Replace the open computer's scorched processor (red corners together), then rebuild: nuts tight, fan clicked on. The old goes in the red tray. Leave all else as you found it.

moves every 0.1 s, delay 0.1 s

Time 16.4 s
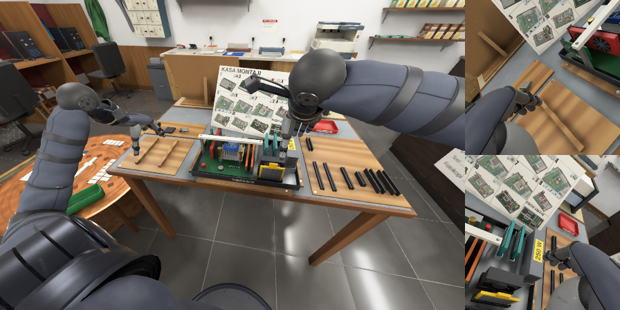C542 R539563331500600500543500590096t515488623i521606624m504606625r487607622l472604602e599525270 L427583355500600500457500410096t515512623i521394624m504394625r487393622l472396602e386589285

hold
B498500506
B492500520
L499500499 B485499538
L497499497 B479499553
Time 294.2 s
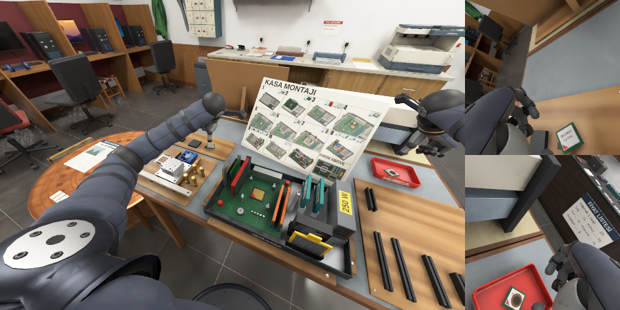C542 R654588345500600500599500515025t517519606i516575608m506544574r490540566l479539560e614543261 L475597383476597498514502401027t516483606i516423608m506457574r490460566l478460560e422578326

L500520500499500500500
L500520500
L500520500
L500515500
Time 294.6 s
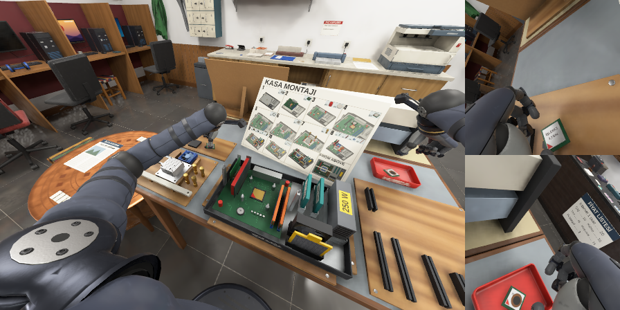C542 R654588345500600500599500515025t517519606i516575608m506544574r490540566l479539560e614543261 L475606383476597497514501401027t516483606i516423608m506457574r490460566l478460560e421582324

hold
hold
hold
hold
L500503500500501501500
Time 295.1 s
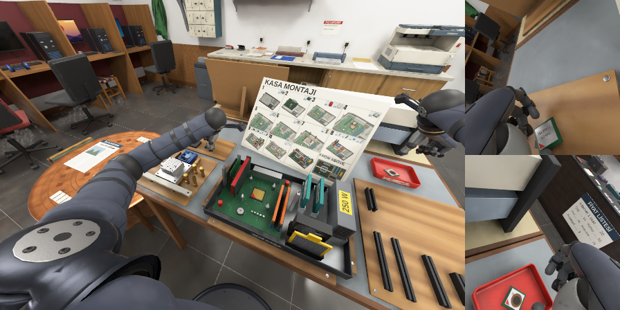C542 R654588345500600500599500515025t517519606i516575608m506544574r490540566l479539560e614543261 L475609383476597498514501401027t516483606i516423608m506457574r490460566l478460560e421583323

L500505500
L500506500
L500505500
L500503499
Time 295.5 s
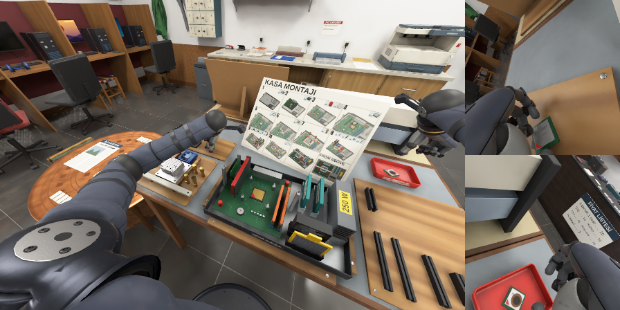C542 R654588345500600500599500515025t517519606i516575608m506544574r490540566l479539560e614543261 L475611383475597498513501401027t516483606i516423608m506457574r490460566l478460560e421584323

hold
L500500500
hold
Lt501496500i501504500
Lt501495500i501505500
Li501505500
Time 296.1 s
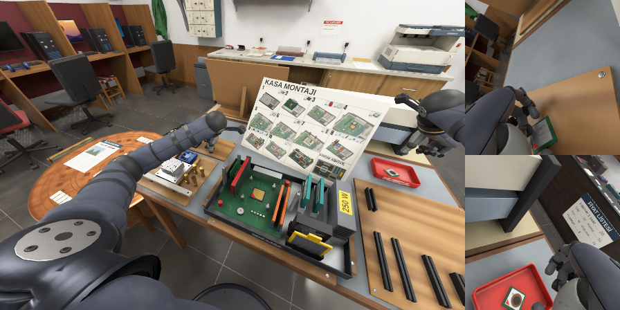C542 R654588345500600500599500515025t517519606i516575608m506544574r490540566l479539560e614543261 L475611383475597498513501401027t516482606i516424608m506457574r490460566l478460560e421584323

Li500505500
Lt500498500i500505500
Lt500501500i500501500
Li501502499m501500499r500500499l501500499
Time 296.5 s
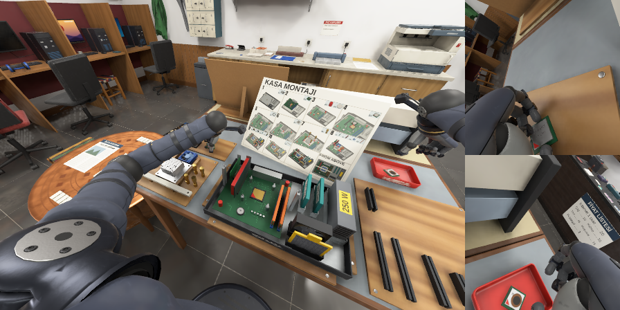C542 R654588345500600500599500515025t517519606i516575608m506544574r490540566l479539560e614543261 L475611383475597498513501401020t517478607i517430608m506457574r490460566l478460560e421584323

Lt500499499i501503498m501500497r500500497l501500497
hold
Lt500496499i500504499m500500497r500500497
Lm500500497r500500497l500500498
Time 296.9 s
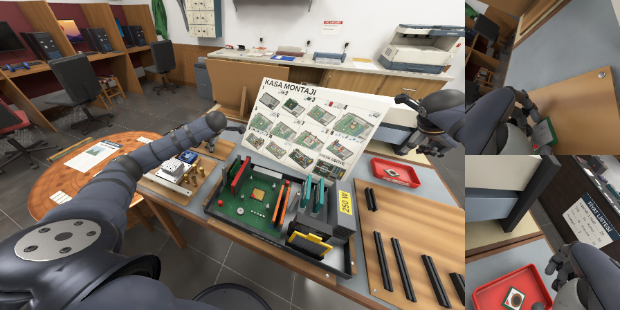C542 R654588345500600500599500515025t517519606i516575608m506544574r490540566l479539560e614543261 L475611383475597498513501401020t517478606i517431607m507457572r490460564l479460557e421584323

Li500505499m500500497l500500498
Lm500500497r500500497l500500498
L500500500m500500497r500500497l500499498
L500497500
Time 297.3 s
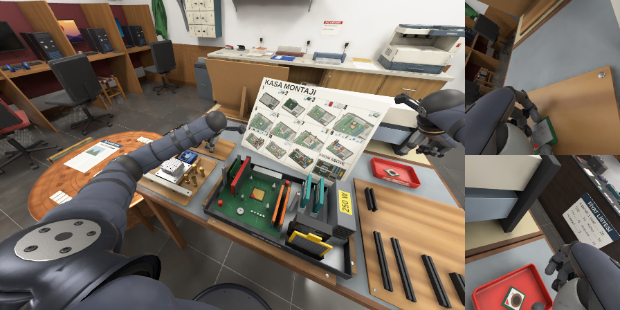C542 R654588345500600500599500515025t517519606i516575608m506544574r490540566l479539560e614543261 L475611383475597498513501401019t517478607i517430608m507457569r490460561l479460555e421584323

L500493500m500500497r500499498l500499498
L500489500
L500486500
L500478500m500499499r499498499
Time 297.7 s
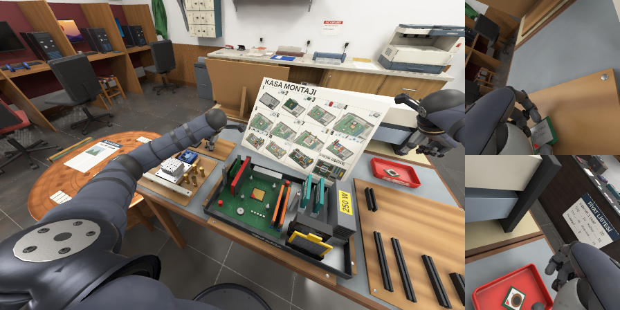C542 R654588345500600500599500515025t517519606i516575608m506544574r490540566l479539560e614543261 L475608383475597498513501401019t517478607i517430608m507456565r490459558l478459553e421583323

L500472500e502488506
L500472499e503486507
L500477499
L500487500
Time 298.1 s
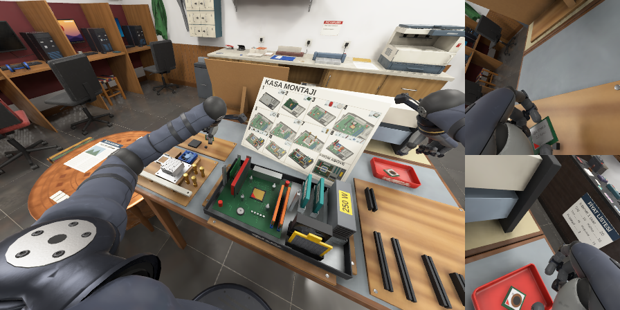C542 R654588345500600500599500515025t517519606i516575608m506544574r490540566l479539560e614543261 L475598383475597498513501401020t517478607i517430608m507456564r490458557l478459553e422579326

hold
L500500500
hold
R500499500
R500494500
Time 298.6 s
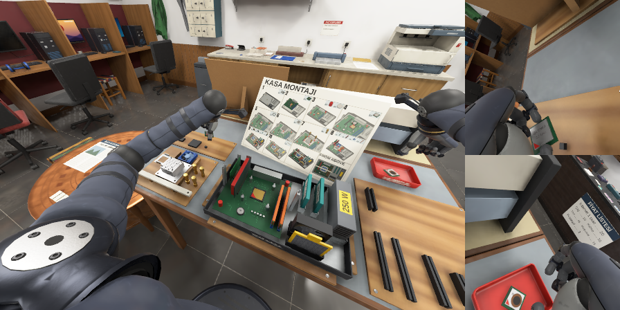C542 R654588345500600500599500515025t517519606i516575608m506544574r490540566l479539560e614543261 L475595383475597498513501401020t517478607i517430608m507456564r490458557l478459553e423577327

R500488500
R500486499
R500488499
R500493500
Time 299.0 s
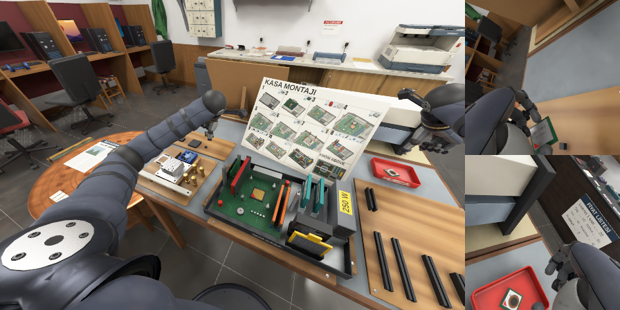C542 R654584345500600500599500515025t517519606i516575608m506544574r490540566l479539560e614541262 L475595383475597498513501401020t517478607i517430608m507456564r490458557l478459553e423577327

hold
R500500500
hold
B499500500
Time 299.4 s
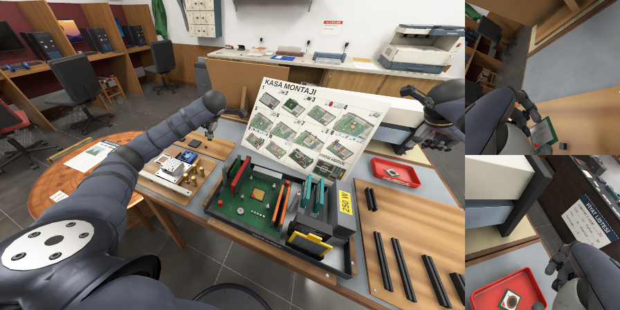C542 R654582345500600500599500515025t517519606i516575608m506544574r490540566l479539560e614540262 L475595383475597498513501401020t517478607i517430608m507456564r490458557l478459553e423577327

B493500500
B482500500
L499498498 B468500500
B456500501
